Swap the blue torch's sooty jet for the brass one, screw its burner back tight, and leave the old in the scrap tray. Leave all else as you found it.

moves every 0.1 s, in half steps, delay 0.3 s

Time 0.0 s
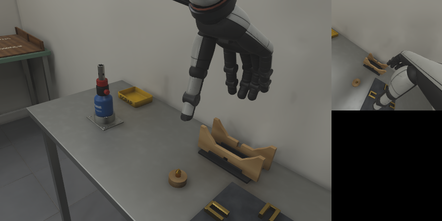C530 R527557364500600501572500570136t521485675i530648677m506649678r482650673l460647646e428497270

hold
R501494499
R500480500e500482500
R499464499e500464500
R499452499e500456500
R500452497e500458500
R501456499e500458500
R501470499e500460500
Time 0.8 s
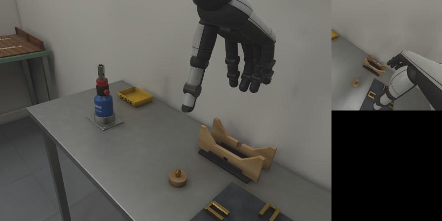C530 R527551364500600501572500570136t521485675i530648677m506649678r482650673l460647646e428493270

R500488500
hold
hold
hold
hold
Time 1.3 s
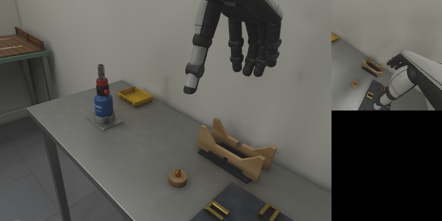C530 R527543364500600501572500570136t521485675i530648677m506649678r482650673l460647646e428483270

B500501500
B501507500
B502518500
B504531500
B506543501
B507551501
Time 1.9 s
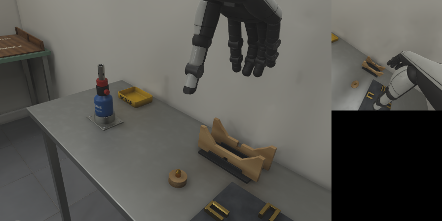C530 R526543364500600501572500570136t521484675i530648677m506649678r482650673l460647646e428483271

B507558501
B507562501
B508563501
B508563500
B508561500
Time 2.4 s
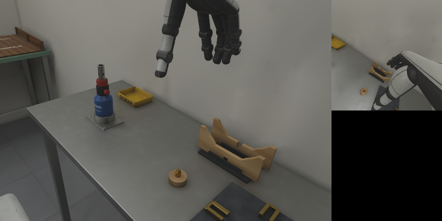C530 R512543384500600501571500570136t521485675i530648677m506649678r482650673l460647646e413483290

B507555501
B506545501
B504535500
B503524500
B502512500
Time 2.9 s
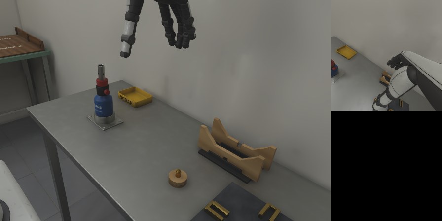C530 R491543411500600500571500570136t521484675i530648677m506649678r482650673l460647646e393483316

hold
hold
hold
hold
hold
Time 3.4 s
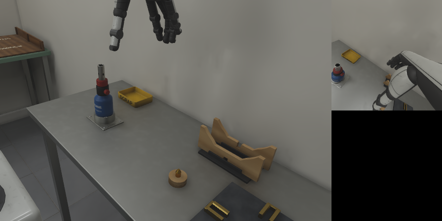C530 R485543420500600500571500570136t521484675i530648677m506649678r482650673l460647646e386483325

hold
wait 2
Ri501500500r500495501
Ri502500500m501500500r500467498l502482507
Ri503500500m502500500r502420471l506440504
Rm503500500r503419436l510413471
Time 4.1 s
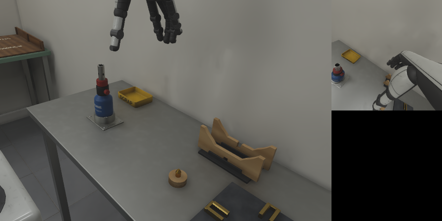C530 R485543420500600501571500570136t521484675i530648677m506649678r482650673l460647646e387483325

Rr502452429l507434435
Rr501488455l503473441
Rr501499484l500499473
Rr501501496l501500495
R499500501500502500500t500504501i501493501m500496500r501500498l501501495
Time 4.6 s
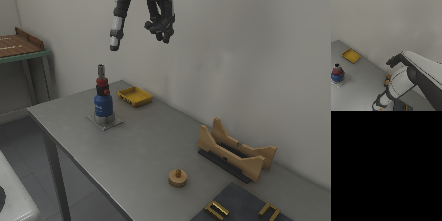C530 R485543420500600501571500570136t521484675i533648677m509649678r485557612l470556617e387483325

R493502507500510500500t500509501i501488501m500491500r500500498
R484506513500520500500t500511501i500486500m500488500
R474512523500530500500t500513500i500489500m500488500
R469516531500540500500t500512500i500488500m500488500
R465518535500546500500t500512500i500487500m500488500
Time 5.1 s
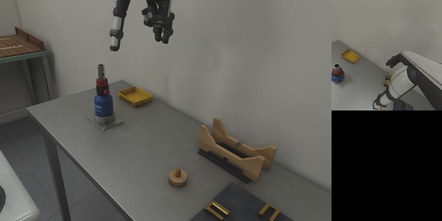C530 R484544421500600501574500568132t521489676i534640678m509645678r486557594l470555585e387483325

R462518538500550500500t500513500i500488500m500488500
R459520541500552500500t500512500i500488500m500488500
R455522548499558501500t500511500i500489500m500488500
R449526554499568501500t500510500i500495500m500488500
R446530556499572501500t500508500i500496500m500495500
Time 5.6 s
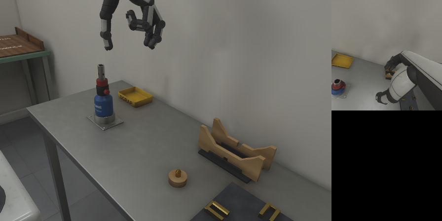C530 R476548429500600501593500536092t522509677i534619678m509624678r486557594l470555584e391483324

R445534555499572501500t500502500m500496500
R445536555497572503500t500502500
R446536554497572503500t500506499i500496499m500495499r500500499l500501499
R449536551499568504500t500501500i500499500m500499500r500501500l500501500
R452538545499564504500t499500500i500501500r500500501
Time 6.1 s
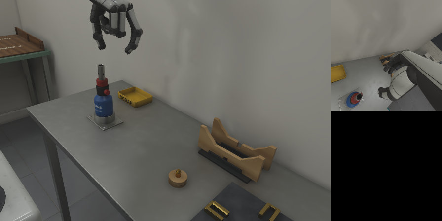C530 R462555442501600501597499475065t522523677i534609678m509610678r486557594l470555584e402482345

R465536532499552504500t500498500r500500501l501500501
R479534518501542504500
R490538504501542504500
R496548499501544504500
R501554499500548503500
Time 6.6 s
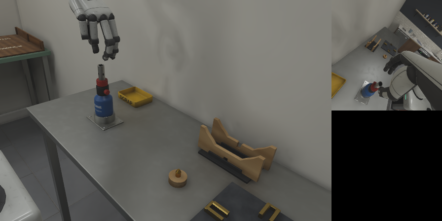C530 R449564455502600499565498424062t521525676i534608678m509608678r486557594l470556585e406492376

R501552499500546503500
R500540497501536501500
R499524496501522501500
R499508496501510501500
hold
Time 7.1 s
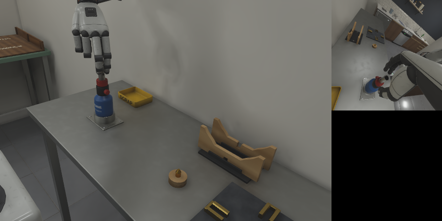C530 R448577457500600499528499404062t521525676i534608678m509608678r486557594l470556585e411499387

hold
R500498497500500500500
hold
hold
hold
hold
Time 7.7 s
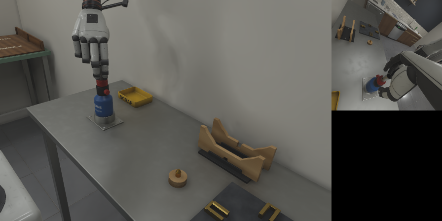C530 R448581457500600500517500402062t521525676i534608678m509608678r486557594l470556585e413501389

R500498494
R501496493
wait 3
R500512494t500505500i500495500m500494500
R501524493t500511500i500489500m500489500
R503528492t500511500i500488500m500488500
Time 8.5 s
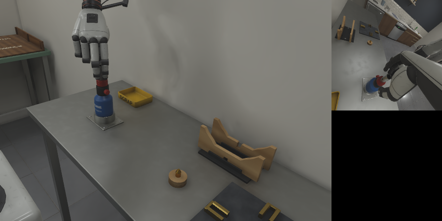C530 R448580456500600500517500402062t521525676i534608678m509608678r486557594l470556585e413501389

R501526493t500510500i500488500m500488500
R500514494t500509500i500488500m500488500
R499504496500498500500t500508500i500488500m500489500
Rt500503499i500499499m500497498r500500499l500500499
R500498497501498501500t501519495i498494497m500492495r500500496l500500497
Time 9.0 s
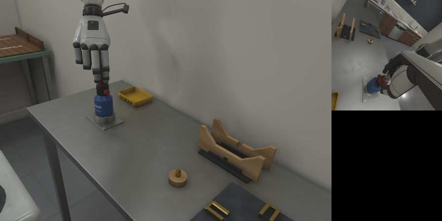C530 R448586455500600500517500402037t522536676i534595678m509594678r486557594l470556585e413501389

R500500497501498501500t503533488i497488494m499485492l501500496
R501498496500498500500t503536487i497484494m499482492r500500496l501501496
R500496497500496500500t503537487i498482495m499480492r500500496l501501496
Rr500500496
R500498494500498500500t502533489i498484495m500481493r500501496l500501497
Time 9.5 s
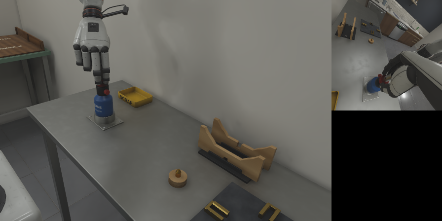C530 R448587455500600500519500402029t522540676i533589677m509590678r486557591l470556582e413500389

R500498497500498500500t501527492i498488496m500485494r500501496l500501497
R500498497500494500500t501528491r500501496l500501497
R500498497500490500500t501532490i497487496m500483493r499501496l500501497
R500498497499484499500t501531490m500484493r499501497l500501497
R499498496499476499500t499526492i498489496m500486494r499501497
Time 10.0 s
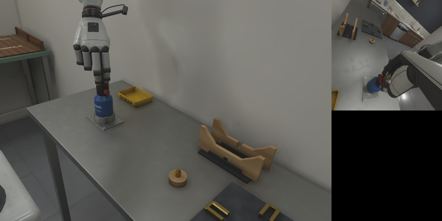C530 R448587455500600500521500402028t523540676i534588678m508590678r486558585l470558576e412500388

R499498496500468500500t499530490i498487495m499485493r500502498
R501498496500462500500t498533489i498485495m499483493
R500498497500454500500t497537486i497484494m499482492r500502499
R499498496500444500500t496537486i497485495
R500498494500422500500t495536486
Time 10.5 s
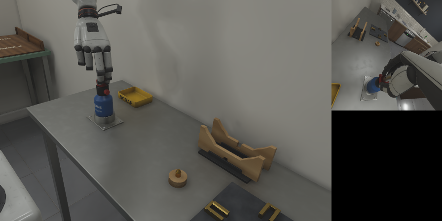C530 R448587455500600500539500408027t526540676i534588677m509589678r486559580l469559573e410498386

R500498494501400499500t495536487
R499498493501390499500
R500500492500394500500
R500500492500396500500
R500500489501400499500t495537486i498486495
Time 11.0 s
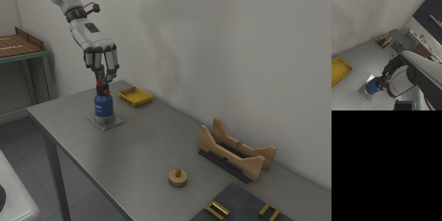C530 R448587456499600500586501449026t525541676i533586677m507589677r486561579l469559572e404489371

R500500489503410497500
R501500490501426499500t500536486i497484494
R503502489500436500500
R503502489501442501500
R504502490503450500500
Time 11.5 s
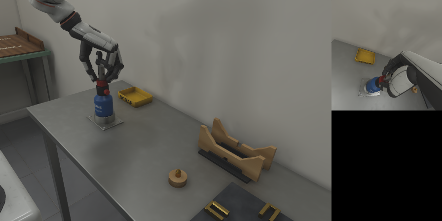C530 R448586456499600500592501540026t525541676i534587677m508589678r486561579l469559572e401482345

R504504490501462499500t497530489
R504510490500466500500t498528490i498486496m500481492
R506510492499466501500
R506510492499466501500
R506512492499466501500t498531488i497484495m500479491
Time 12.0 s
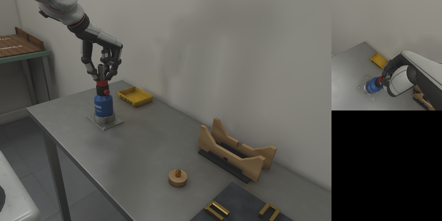C530 R448585456500600500561500579015t527549673i533583676m508588677r486561579l469559572e399482336

R506512492499464501500
R504512493497464500500
R504514493497464500500
R504514493497466503500
R506514494497464503500
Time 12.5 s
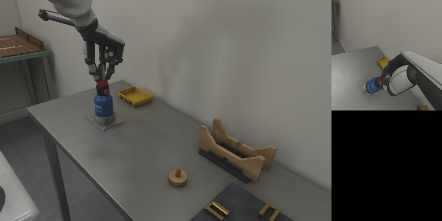C530 R448585456500600501532499595014t528550674i533583677m508588679r486561579l469559572e399482336

R506514494496462501500
R506514494497454500500
R506514494497444500500
R506512494496440501500
R506514494496432501500
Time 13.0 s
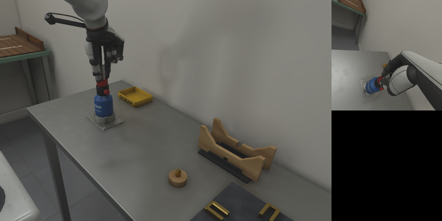C530 R448585455500600501499499600014t528550674i533583677m509588679r486561579l469559572e402482341

R507514496496418501500
R506512497496408501500
R506512497494400500500
R506512497496400499500
R506512497496414499500
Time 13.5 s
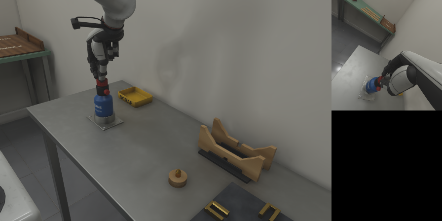C530 R448585455500600502441499581014t527550674i533583677m509588679r486561579l469559572e413485354

R504512499494434500500
R504512499494464500500
R504512499496486499500
hold
hold
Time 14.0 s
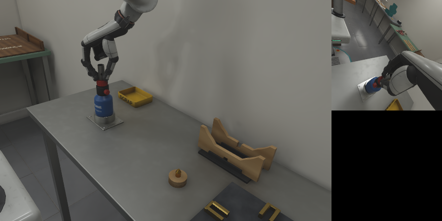C530 R448585455499600502401499513014t527550674i533582677m509588679r486561579l469559572e425494373

R501506499499504499500t499524491i498488495m499483492
R501502499500508497500t499510497i499495498m500493497
R500498497500512497500t500499500i500501500m500501500
R500496500500518497500t500499500i500502500
R500498500499536499500t500498500i500502500m500502500
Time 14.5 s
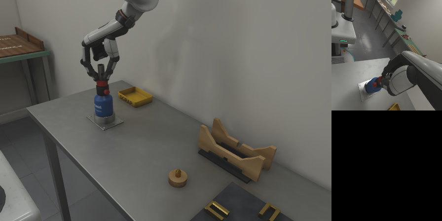C530 R448585455499600500400499508014t527550674i533582677m508588679r486561579l469559572e426496375

R500498497499556499500t500498500i500503500m500502500
R499498496501576499500t499495500i500507501m500506500r500499501l500499501
R499500496503592497500t496488501i500516501m500511499r500499505l501498505
R499500496503594497500t496486502i500522501m500512499r500498505l500498504
R500498497504592499500t496490501i500513500m500507499r500498509l501498508
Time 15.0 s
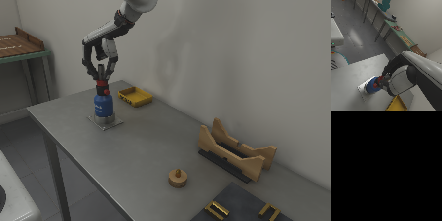C530 R448584455500600499406500535020t527547675i533584677m508591679r486561579l469559572e423492369

R500498497504584499500t497495501i500503500
R499498496503570497500m500499500r500500505l501499505
R499498496501562496500t499499500r500500503
R500500497501558496500r500500503l501500502
R499500499503548497500
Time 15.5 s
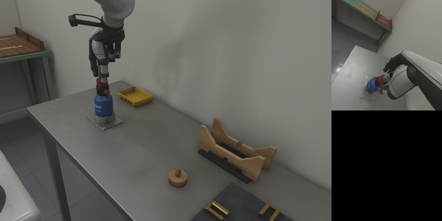C530 R448585455498600499463501593051t522532676i533604678m509603678r486557589l469556581e409483350

R499498499503540497500r500500502l500500501
R500498497500536497500l500500501
R500500497500536497500
R499500499500536497500
R499500499500534497500
